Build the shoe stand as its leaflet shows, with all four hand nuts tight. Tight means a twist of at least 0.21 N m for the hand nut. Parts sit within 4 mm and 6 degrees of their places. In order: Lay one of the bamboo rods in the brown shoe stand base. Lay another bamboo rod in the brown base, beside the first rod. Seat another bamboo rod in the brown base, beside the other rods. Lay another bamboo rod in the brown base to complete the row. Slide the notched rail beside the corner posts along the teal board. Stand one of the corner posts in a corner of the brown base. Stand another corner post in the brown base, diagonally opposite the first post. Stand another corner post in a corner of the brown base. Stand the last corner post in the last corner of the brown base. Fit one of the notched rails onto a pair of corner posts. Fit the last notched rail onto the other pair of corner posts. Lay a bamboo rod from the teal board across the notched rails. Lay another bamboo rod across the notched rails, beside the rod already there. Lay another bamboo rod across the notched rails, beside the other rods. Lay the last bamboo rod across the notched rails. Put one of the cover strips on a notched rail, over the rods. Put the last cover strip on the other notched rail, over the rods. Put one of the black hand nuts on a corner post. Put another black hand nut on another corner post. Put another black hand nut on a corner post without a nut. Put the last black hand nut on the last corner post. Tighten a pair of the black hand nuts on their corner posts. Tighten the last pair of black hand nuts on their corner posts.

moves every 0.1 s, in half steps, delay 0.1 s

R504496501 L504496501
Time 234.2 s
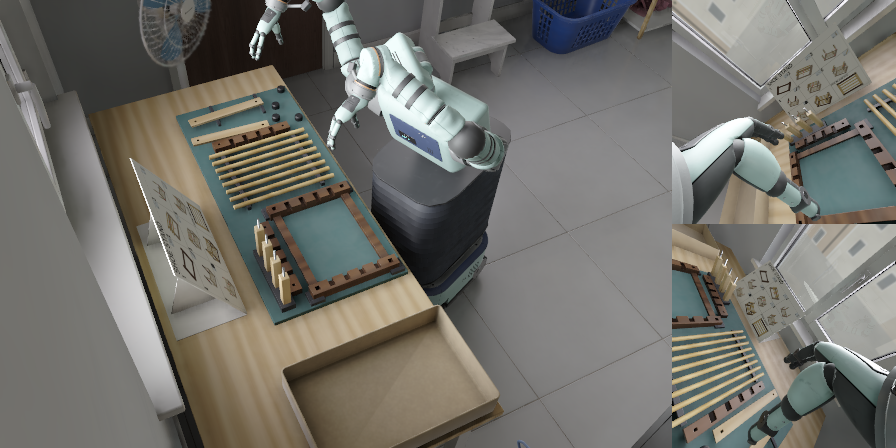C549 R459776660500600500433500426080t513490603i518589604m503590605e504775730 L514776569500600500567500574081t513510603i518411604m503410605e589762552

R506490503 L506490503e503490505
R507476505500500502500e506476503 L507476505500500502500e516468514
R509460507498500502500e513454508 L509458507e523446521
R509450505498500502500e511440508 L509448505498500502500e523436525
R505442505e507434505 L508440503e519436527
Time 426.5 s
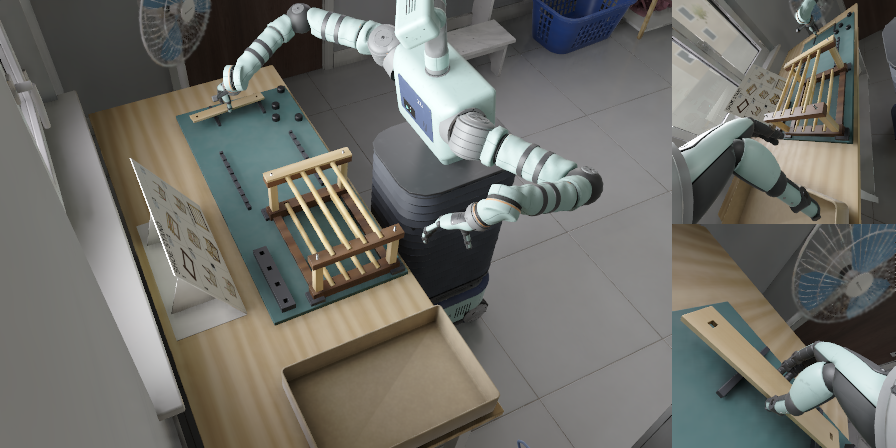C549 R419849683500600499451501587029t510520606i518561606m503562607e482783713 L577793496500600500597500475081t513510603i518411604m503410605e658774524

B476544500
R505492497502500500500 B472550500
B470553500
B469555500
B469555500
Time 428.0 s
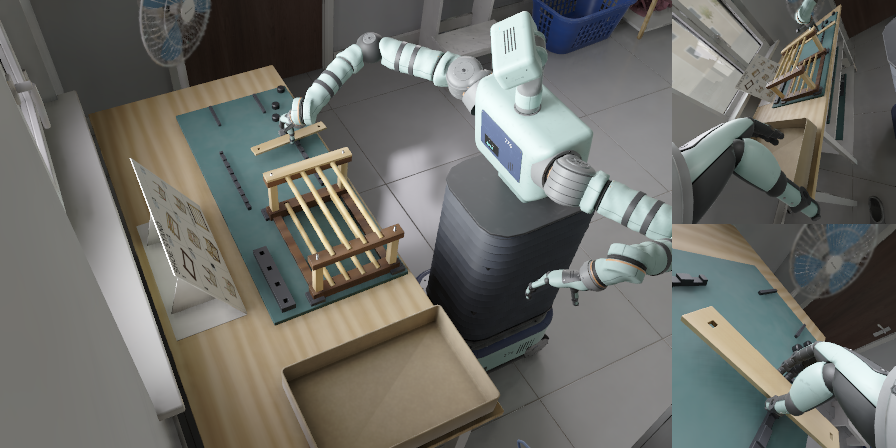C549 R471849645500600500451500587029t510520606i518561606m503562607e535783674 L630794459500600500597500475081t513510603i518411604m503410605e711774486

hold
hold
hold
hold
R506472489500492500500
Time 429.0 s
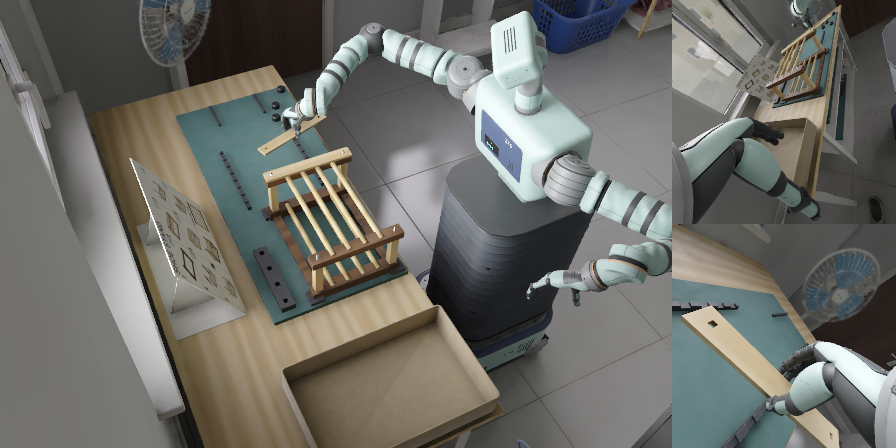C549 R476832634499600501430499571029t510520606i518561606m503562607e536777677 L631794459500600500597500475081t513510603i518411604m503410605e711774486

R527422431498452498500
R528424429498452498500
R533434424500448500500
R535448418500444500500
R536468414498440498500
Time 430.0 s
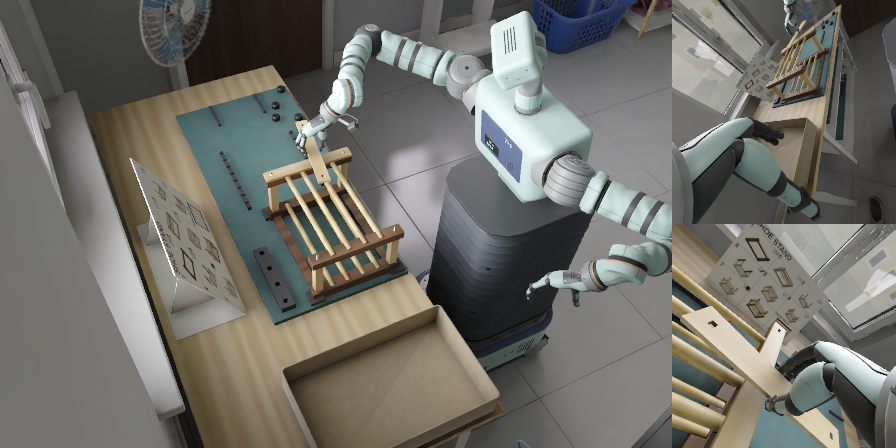C549 R494810589500600501404500472029t510520606i518561606m503562607e533773669 L630794459500600500597500475081t513510603i518411604m503410605e711774486

R539494408498436498500
R538496410498436500500
R536496410498436500500
R536494410498438500500
R539494408498438498500
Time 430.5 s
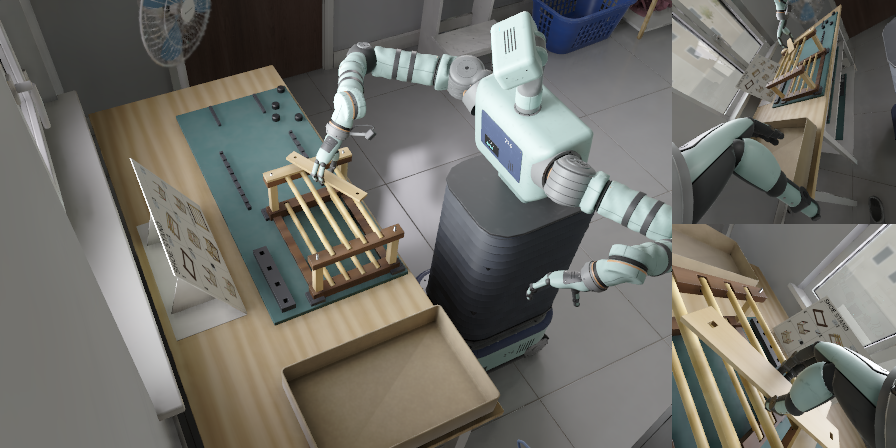C549 R504809563500600502437501423029t510520606i518561606m503562607e528779655 L630794459500600500597500475081t513510603i518411604m503410605e711774486

R539496408498436498500
R539494408498436500500
R538494410498438500500
R538494410498438500500
R538494410496438499500
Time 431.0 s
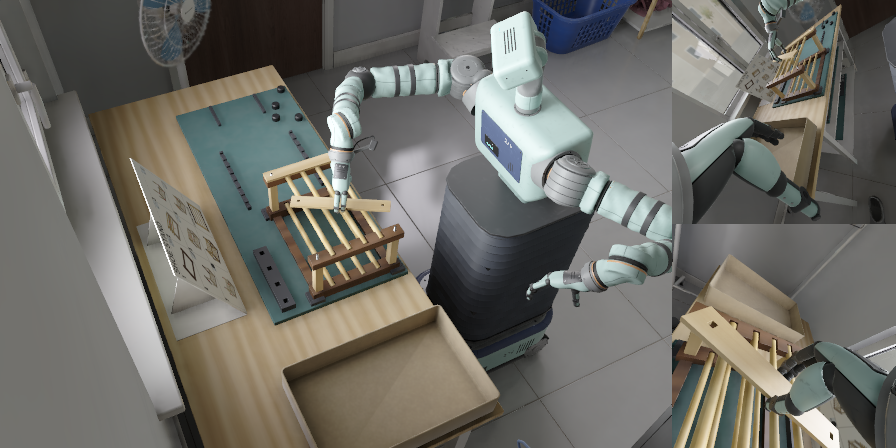C549 R515808538500600502491502400029t510520606i518561606m503562607e526784632 L630794459500600500597500475081t513510603i518411604m503410605e711774486

R536496412498440500500
R533498418498444500500
R528510439498456500500
R519522464498472502500
R508514485498488502500
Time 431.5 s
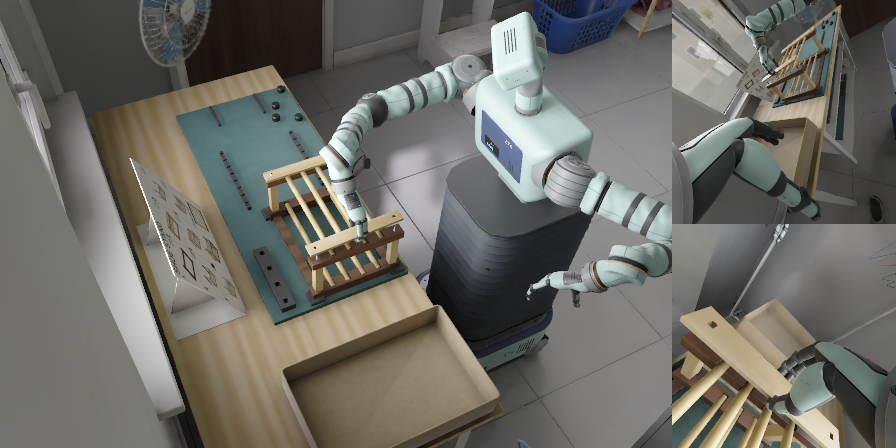C549 R523810517501600501540501408029t510520606i518561606m503562607e534784604 L631794458500600500597500475081t513510603i518411604m503410605e711774486

hold
R501496504
hold
hold
R503500505500504502500
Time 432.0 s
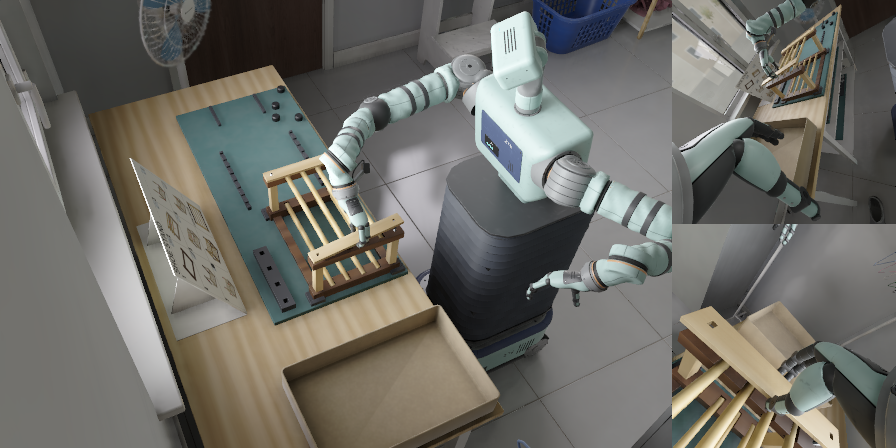C549 R524811515500600500543500410029t510520606i518561606m503562607e535785601 L631794459500600500597500475081t513510603i518411604m503410605e711774486

R503502506499506506500
R503502508499508506500
R505502509497508504500
hold
hold
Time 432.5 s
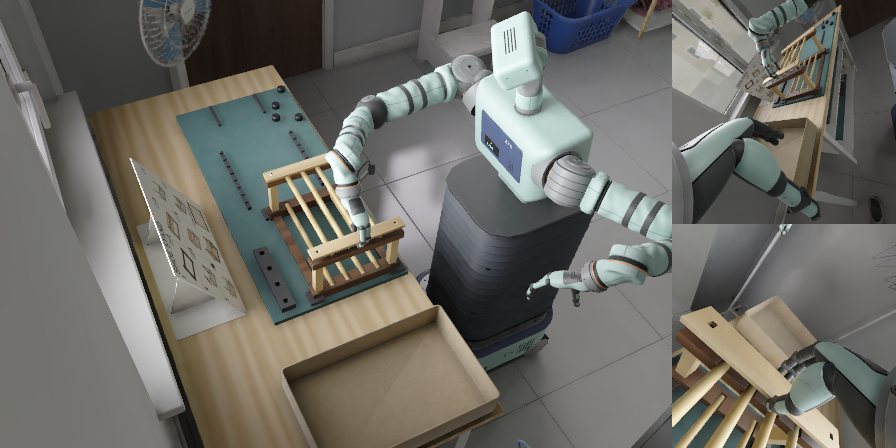C549 R524813516496600499538501407029t510520606i518561606m503562607e534787605 L630794459500600500597500475081t513510603i518411604m503410605e711774486

hold
R502500502502500500500
R500502502
R500502502
R502502502
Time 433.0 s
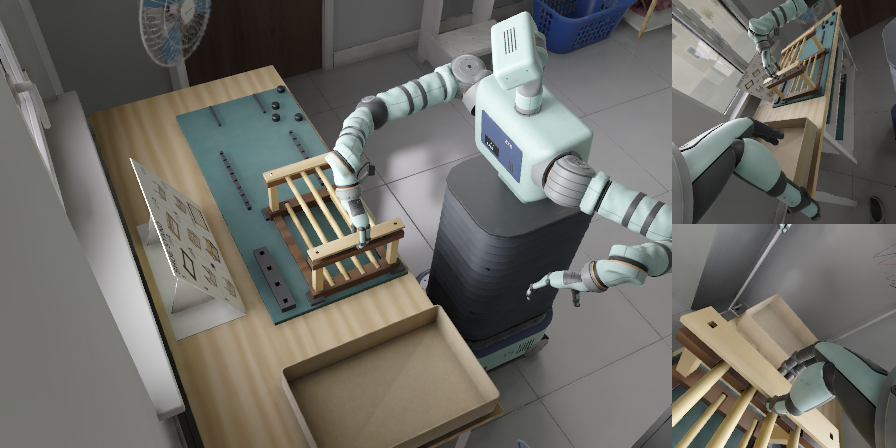C549 R524813516496600500537502407029t510520606i518561606m503562607e534787605 L631794459500600500597500475081t513510603i518411604m503410605e711774486

R501502504
R501502504
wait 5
R501496504
hold
R501496504
hold
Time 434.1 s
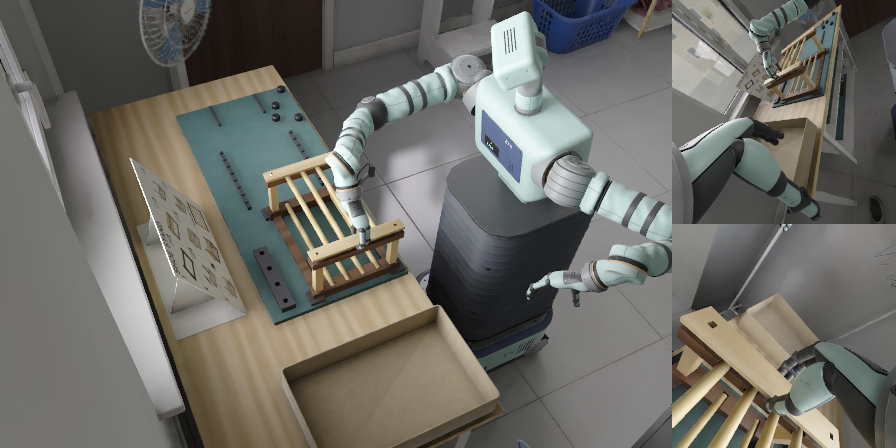C549 R524814516496600500537502407029t510520606i518561606m503562607e534788605 L630794459500600500597500475081t513510603i518411604m503410605e711774486

hold
R502502502500502502500
R502510502
R501512504
R501508504
R502502502
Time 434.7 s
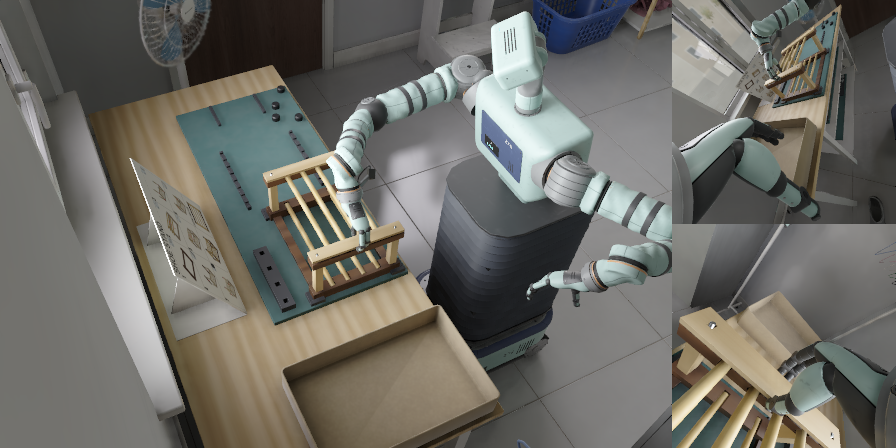C549 R524817516496600500537502407029t509520606i518561606m503562607e534789605 L631794459500600500597500475081t513510603i518411604m503410605e711774486

Rt504503499
Rt506501499m500495499
R501498504t508501499
Rt507504498
Rt505508498
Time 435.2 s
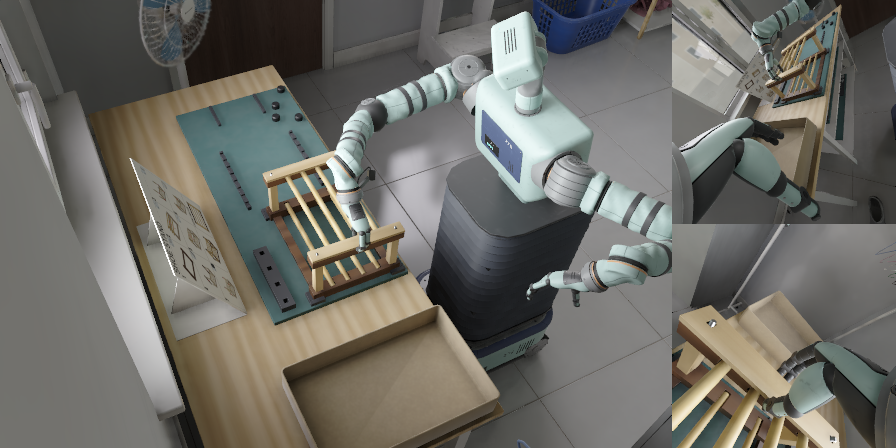C549 R524817516496600500537502407031t513516605i518559606m503560607e534790605 L631794459500600500597500475081t513510603i518411604m503410605e711774486

Rt502513497
R501492504
R501480504
R502468502t498511497
R502466502t496511497m500495499
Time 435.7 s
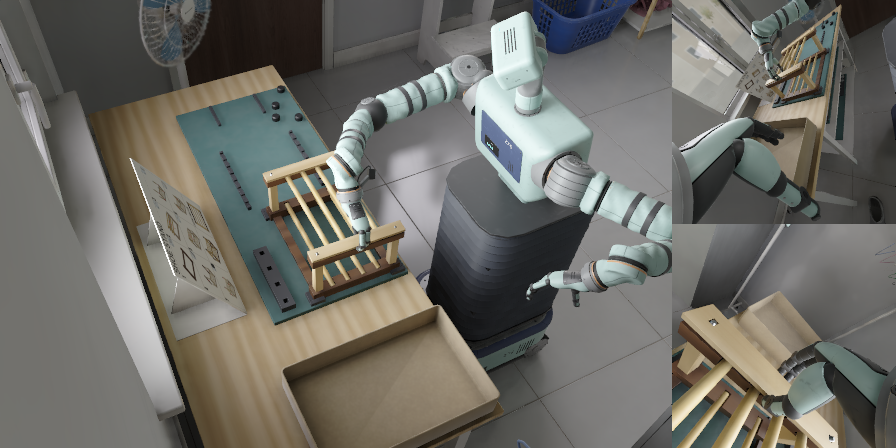C549 R524816516495600500537502407030t516518604i518560606m503561607e534789605 L630794459500600500597500475081t513510603i518411604m503410605e711774486

R502474502
R502484502
hold
hold
R501500504496500501500
